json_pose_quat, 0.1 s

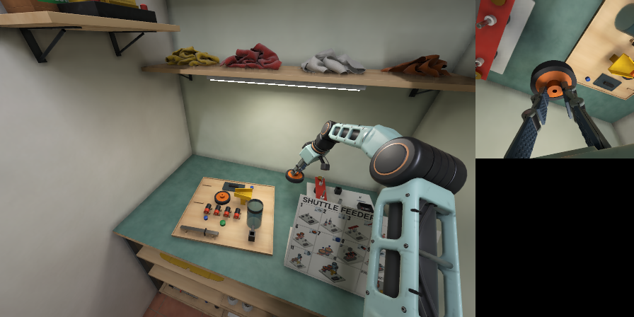R 739 117 224, 26 31 -91, -76 65 0, 26. Base. Camera 3 165 755, 78 28 -56, 33 -94 0
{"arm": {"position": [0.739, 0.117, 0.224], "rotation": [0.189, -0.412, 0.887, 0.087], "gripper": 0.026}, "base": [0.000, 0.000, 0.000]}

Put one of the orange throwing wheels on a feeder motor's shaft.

{"arm": {"position": [0.736, 0.063, 0.227], "rotation": [0.186, -0.412, 0.888, 0.088], "gripper": 0.000}}
